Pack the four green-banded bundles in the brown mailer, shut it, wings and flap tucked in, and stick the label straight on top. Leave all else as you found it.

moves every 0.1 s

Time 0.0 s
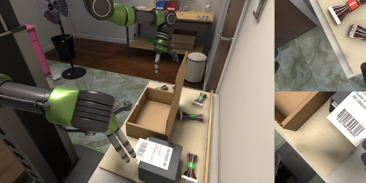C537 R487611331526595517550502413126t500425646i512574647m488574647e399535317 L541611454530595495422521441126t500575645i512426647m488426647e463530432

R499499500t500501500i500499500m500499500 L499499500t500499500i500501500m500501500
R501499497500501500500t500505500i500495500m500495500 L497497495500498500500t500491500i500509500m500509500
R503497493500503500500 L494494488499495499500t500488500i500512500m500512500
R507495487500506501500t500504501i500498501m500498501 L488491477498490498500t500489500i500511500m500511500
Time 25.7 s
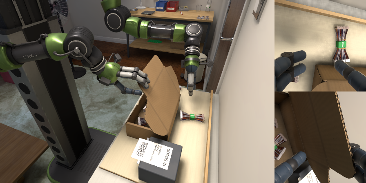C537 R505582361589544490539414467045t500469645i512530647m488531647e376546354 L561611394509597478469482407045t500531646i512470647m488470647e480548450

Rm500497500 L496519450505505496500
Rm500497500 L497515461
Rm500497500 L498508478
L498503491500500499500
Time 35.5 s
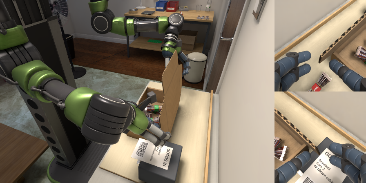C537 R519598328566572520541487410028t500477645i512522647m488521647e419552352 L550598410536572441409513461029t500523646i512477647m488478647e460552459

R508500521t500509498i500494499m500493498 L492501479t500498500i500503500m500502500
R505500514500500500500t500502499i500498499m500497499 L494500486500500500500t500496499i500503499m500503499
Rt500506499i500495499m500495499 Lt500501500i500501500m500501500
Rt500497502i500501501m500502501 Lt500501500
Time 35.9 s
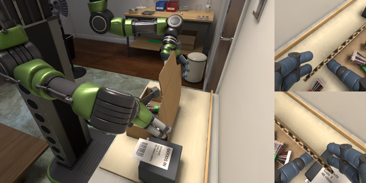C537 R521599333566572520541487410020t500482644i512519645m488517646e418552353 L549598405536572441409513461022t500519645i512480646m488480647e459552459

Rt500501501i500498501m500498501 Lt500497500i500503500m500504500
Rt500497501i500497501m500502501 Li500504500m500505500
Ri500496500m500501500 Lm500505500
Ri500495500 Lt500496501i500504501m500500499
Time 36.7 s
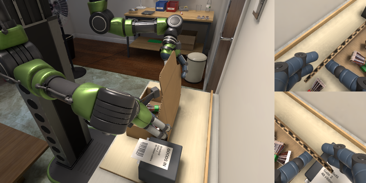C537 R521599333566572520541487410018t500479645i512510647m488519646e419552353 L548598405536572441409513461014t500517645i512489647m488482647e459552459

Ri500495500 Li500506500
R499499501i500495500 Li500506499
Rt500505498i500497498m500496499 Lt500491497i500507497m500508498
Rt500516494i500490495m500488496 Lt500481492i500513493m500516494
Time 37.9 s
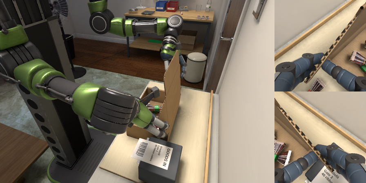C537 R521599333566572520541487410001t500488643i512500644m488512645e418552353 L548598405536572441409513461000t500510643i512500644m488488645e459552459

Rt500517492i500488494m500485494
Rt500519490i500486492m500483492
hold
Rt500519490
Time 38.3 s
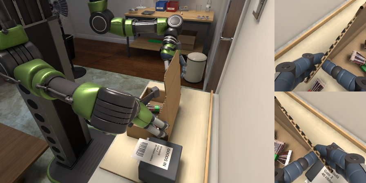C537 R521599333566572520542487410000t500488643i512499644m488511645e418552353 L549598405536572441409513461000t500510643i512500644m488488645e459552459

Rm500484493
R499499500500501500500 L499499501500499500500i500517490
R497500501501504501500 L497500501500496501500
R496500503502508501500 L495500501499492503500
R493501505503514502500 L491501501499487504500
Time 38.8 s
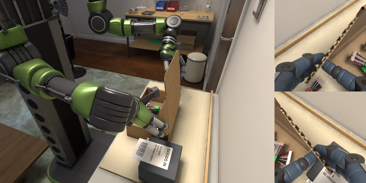C537 R521599333566573518538488408000t500488643i512499644m488511645e417553353 L548599405537573442410512457000t500510643i512500644m488488645e458553459

R492501507504518503500 L489501500499482505500
R491501509505521503500 L487501499499479505500
R491501512505522503500 L486501497499478505500
R492501514504523501500 L485501495498478504500
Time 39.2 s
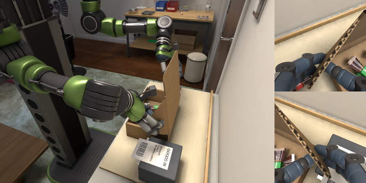C537 R518599336566574506516494402000t500489642i512499644m488511645e409553358 L545599405545575451422506438000t500510643i512500644m488488645e449553460

R493500516503523500500 L484501493497477502500
R494500517503523499500t500517492i500484492 L484500491497477501500t500482491i500518489m500516493
R496500518503522499500 L484500490497477501500
R498501518503522498500i500482490 L485501488497478500500i500520488m500512495
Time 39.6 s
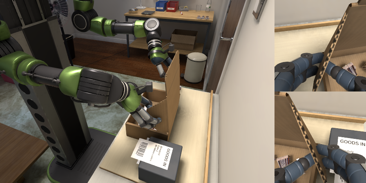C537 R516600341565575488485498401000t500490642i512502645m488508644e398552363 L540599403557575465445502416000t500509643i512498645m488491644e437552464

R499501518502520498500 L486502487497480499500
R499503519500514494500i500480489m500489495 L486503486496486496500t500483492i500522487
R498505519497507491500 L485505487495493492500i500524486m500509496
R494509516495500486500i500478487m500493496 L485509492495501487500
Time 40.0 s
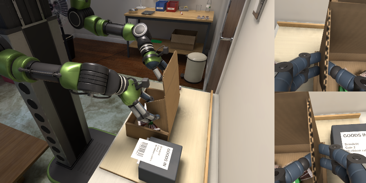C537 R516600346568569477468499405000t500490643i512504646m488504643e390550362 L536600399566569472460501408000t500509643i512494646m488495644e431550470

R491512511492495484500 L485512498495505483500t500483491i500527484m500505498
R489515507490493482500i500475485m500496498 L486515501495508480500i500525487
R489516505489492481500 L488516503495509479500
R489518504489492481500i500475487m500497499 L489518503495508478500i500526486m500503499
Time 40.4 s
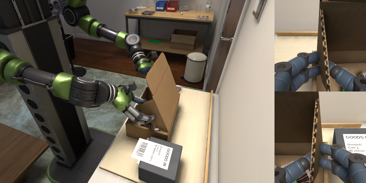C537 R513604348581553475473496404000t500490643i512506645m488504643e383548364 L532604400577553464455504411000t500509643i512493646m488495644e425548474

R490518503489493481500 L491518503495507478500
R491519503488494481500 L492519503495506478500
R493519503489495482500i500473486m500497499 L493518502495506479500
R495516502490496485500 L495516501496504482500t500484491i500528484
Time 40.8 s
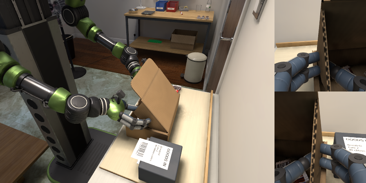C537 R510609349593529475477490403000t500490643i512506646m488504643e383548365 L529609402585529456452510413000t500509643i512493646m488495644e424547473

R497512502492497488500 L497512500497503486500
R499508502i500472484 L498507499499502491500
L499504498
R500502502 Li500530482m500502499
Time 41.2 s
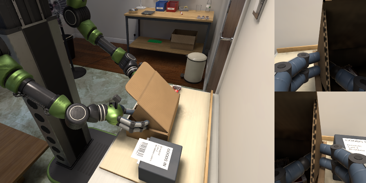C537 R509612349596517475478486404000t500490643i512506645m488504643e385548365 L529612402588516454452514413000t500509643i512493646m488495644e426548472

R500501502499499500500
Ri500472483m500498499 Li500529483
R501501502
hold
Rt500513494i500478489m500499500
Rt500504498i500492497
Rt500499500i500501500m500501500 Lm500501500
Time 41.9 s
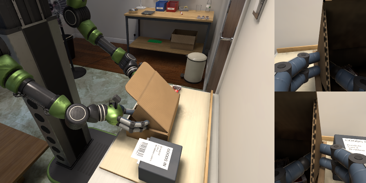C537 R508612349596516475478486404000t500490643i512506645m488505644e385549365 L529612402587516454452514413000t500509643i512493646m488495644e426548471

Rt500498500i500502500m500502500
Rt500497500i500502500m500503500 Li500531481
Rt500496500i500502500m500504500 Li500532480
Rt500495501i500509500m500510501
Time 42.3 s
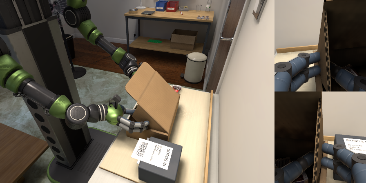C537 R509612349596517476478486403006t500486643i512511646m488508644e385549365 L529612402587516454452514413000t500509643i512494645m488495644e426548472

Rt500495502i500510500m500512502
Rt500496502i500510500
Rt500497501i500504500m500504501 Lt500484492i500528483m500510494
R498500500i500500501m500501501
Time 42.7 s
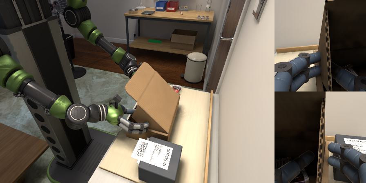C537 R509612349596517476478485403022t500481645i512521646m488519646e385549364 L529612402587516454452514413000t500510644i512495645m488496643e426548472

R489498503i500498500 Lt500483491i500529481m500507495
R479496507
R472494509i500499500 Lm500505497
R470493510t500495500i500504500m500505500
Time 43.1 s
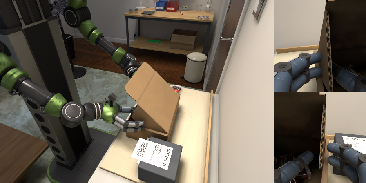C537 R503611351596517476478485403022t500480645i512519646m488519646e380547366 L529612402587516454452514413000t500511644i512495645m488497642e426548472

R472489509499499501500t500486500i500513500m500513500
R474484509498498502500t500481500i500518500m500518500
R476469507495495504500t500486500
R476454507493492506500
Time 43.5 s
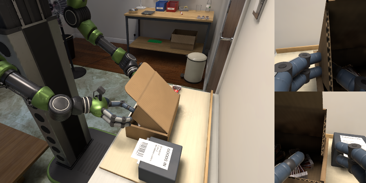C537 R495607354596518477480484403050t500465645i512532647m488533647e370542370 L529612402587516454452514414000t500511644i512495645m488497642e426548472

R479442506491490508500
R482437506490489509500 Li500529481m500504498
R487435506488488510500i500501500
R490436507488487511500
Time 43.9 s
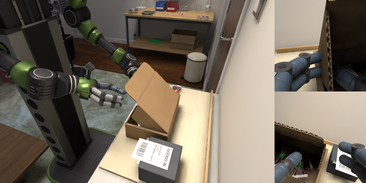C537 R487587356596525487494472404059t500461645i512537647m488537646e361533382 L529612402587516454452514414000t500511644i512495645m488497642e426548472

R494440509487486511500
R499446511487485511500
R506457516487484510500
R513469520488484509500
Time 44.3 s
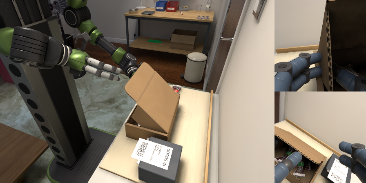C537 R485565361592539499518456412059t500461645i512538647m488538646e359532380 L529612402587516454452514414000t500511644i512495645m488497642e426548472

R522484524488483509500
R529495525488483509500
R535503525489483509500 Li500530480m500503499
R538507524489483510500
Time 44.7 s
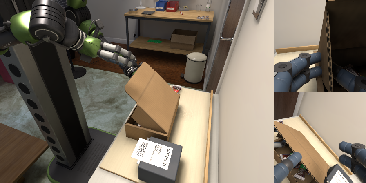C537 R493562369587548510537448423059t500461645i512538647m488538646e370543363 L529612402587516454452514414000t500511644i512495645m488497642e426548472

R540508523490482511500
R541508521490482511500
R541509518490483511500
R540510516490484511500
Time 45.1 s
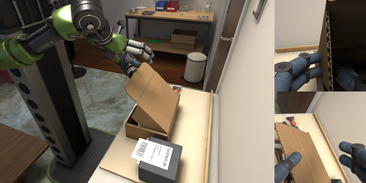C537 R508565378576562521561445443059t500461645i512538647m488538646e396551357 L529612402587516454452514414000t500511644i512496645m488497642e426548472

R532513512492487509500
R523515509495490507500
R512512505
R504506502499497502500
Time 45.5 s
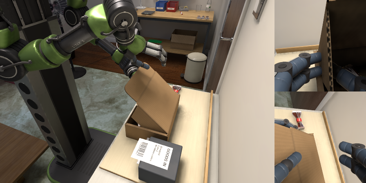C537 R518570381567570525573447456059t500461645i512538647m488538646e413553357 L529612402587516454452514414000t500511644i512496645m488497642e426548472

hold
R499500500
hold
R499501500
R494505502500501501500
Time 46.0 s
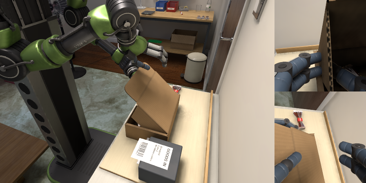C537 R518571382566571526573447457059t500461645i512538647m488538646e413553357 L529612402587516454452514414000t500511644i512496645m488497642e426548472

R489510504501500502500
R485514506501500503500
R484517506502500504500
R486520505502500505500
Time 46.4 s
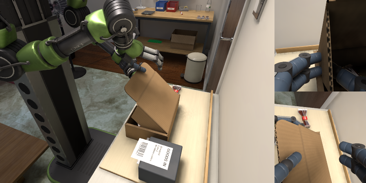C537 R514575383564572527575450456059t500462645i512538647m488538646e409553357 L529612402587516454452514414000t500511644i512496645m488497642e426548472

R489522503502500506500
R493523502502500506500
R496525501502500506500t500497501
R500527499502500506500t500495501 Lm500502499
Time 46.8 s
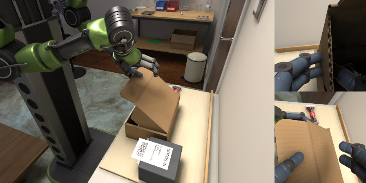C537 R511582384559576528578456455055t500465645i512538647m488538646e408553357 L529612402587516454451514414000t500512644i512496644m488497642e426549471

R503528497502500506500t500493501
R507526496502500505500t500492501
R509523496501500505500t500492501
R511519495501500504500t500492501
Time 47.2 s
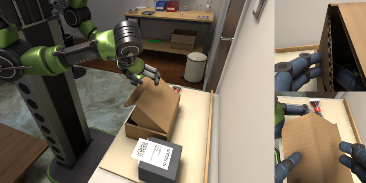C537 R512590384553579531581464454059t500462645i512538647m488538646e412553357 L529612402587516454451514414000t500512644i512496644m488497642e426549471

R510514496500500503500
R503504498500501500500
R495493502498501497500t500501500
R488484504498501495500t500502500
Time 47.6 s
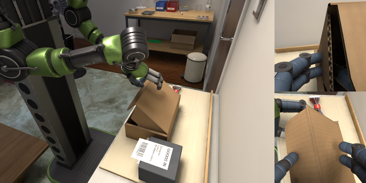C537 R514594383551580532582467453065t500456646i512538647m488538646e414553357 L529612401587516454451514414000t500512644i512496644m488497642e426549471

R486479505497500494500t500503500 Lt500481490m500501500
R487478505498500493500t500504500
R490479504498500494500t500505500
R493486503t500505500
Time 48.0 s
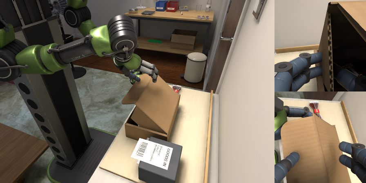C537 R510587384556578529579460454063t500458646i512538647m488538646e408553357 L529612401587516454451514414000t500512644i512496644m488497643e426549471

R497492501499500498500
Rt500501500
hold
Rt500499500
R499500500 Lt500485493i500523486
Lt500495498i500508496m500501500
Lt500501500i500499500m500499500
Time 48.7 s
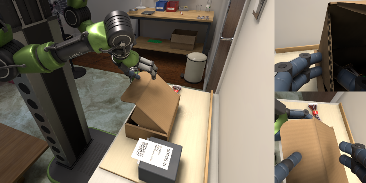C537 R509584385558576529578458454059t500461646i512538647m488538646e407553356 L529612402587516454451514414000t500512644i512495645m488497643e426548472

Lt500502500i500498500m500498500
Lt500503500i500497500m500496500
Lt500504500i500497500m500495501
Lt500507500i500488500m500490502
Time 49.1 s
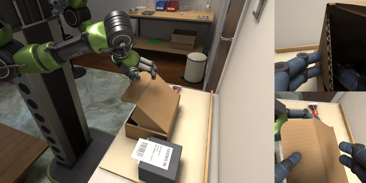C537 R509584385558576529578458454059t500461646i512538647m488538646e407553356 L529612402587516453451515414007t500517644i512492645m488493643e426548472

Lt500504501i500489501m500489503
Lm500491503
Li500496501m500494502
L498499501
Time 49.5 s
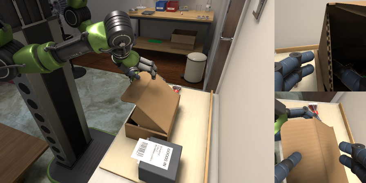C537 R509585385558576529578458454059t500461646i512538647m488538646e407553356 L529612402587516453451515414021t500520645i512482646m488483646e426548472

Rt500499499 L489498504
L480497509m500499500
L472496512m500499500
Rt500499500 L470494513m500500501
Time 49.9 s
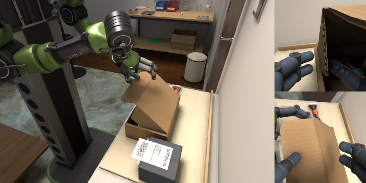C537 R509585385558577529578458454060t500461645i512538647m488538646e407553356 L523611404587517453451515414021t500520645i512481646m488482646e422547474

L470494513500500500500t500497499i500502500m500503499
Rt500500501 L471491515501500502500t500501500i500499500m500501500
L470480520504499505500t500500501i500500501
L469467524507498508500
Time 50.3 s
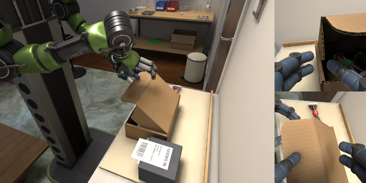C537 R509585385558577529578458454060t500460646i512538647m488538646e407553356 L512607410586521454451515414021t500520646i512481647m488483646e411542478

L476454526510497512500m500499500
L488448524511496516500i500501500
L504448519510495518500
L518454512509494520500
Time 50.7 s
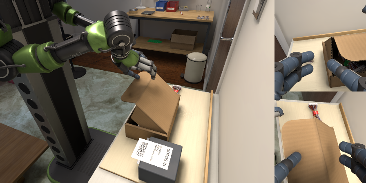C537 R509584385558576529578458454060t500461646i512538647m488538646e407553356 L508589418582543462452516414021t500519646i512482647m488482646e394531477

L533465503507495521500
L544475495505496522500
L552488486503497523500
L556498478502498523500
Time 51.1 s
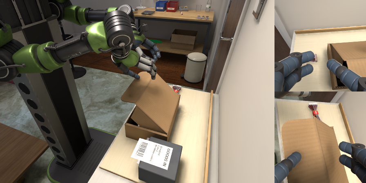C537 R509584385558576529578458454060t500461646i512538647m488538646e406553356 L523582416569565468452508413020t500519646i512482647m488482646e406540471

L555508470500500523500
L552515464500502523500
L545523460500504523500
L539528456500505523500
